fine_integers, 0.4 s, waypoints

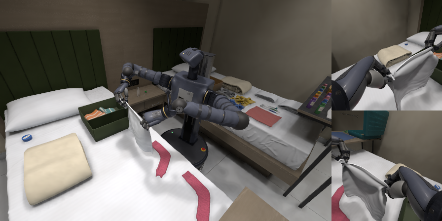R 524 -199 903, 14 48 -87, 99 3 17, 0, tips 14 40 125, 23 52 126, 4 50 127, -12 47 122, -28 49 109. L 574 22 902, -7 -50 -87, -88 43 -18, 0, tips 15 -39 124, 22 -53 127, 4 -51 126, -13 -47 121, -28 -49 109. Base. Camera 1055 478 1437, -68 -47 -56, -60 79 7
52354,-19930,90317,-19312,-20681,-6676,0,1404,4046,12450,2268,5164,12611,374,5019,12709,-1244,4668,12180,-2793,4906,10946,57403,2208,90227,14028,-23703,5758,0,1507,-3944,12442,2224,-5307,12650,424,-5125,12608,-1276,-4714,12146,-2764,-4867,10909,0,0,0

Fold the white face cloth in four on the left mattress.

52371,-20108,90375,-19287,-20695,-6687,0,2119,8227,9996,1748,2494,11190,559,3591,11844,-1244,4661,12180,-2753,4967,10945,57528,2512,90214,14077,-23740,5695,0,2113,-8006,10040,1797,-2429,11223,504,-3776,11842,-1245,-4731,12176,-2769,-4935,10879,11,4,-1
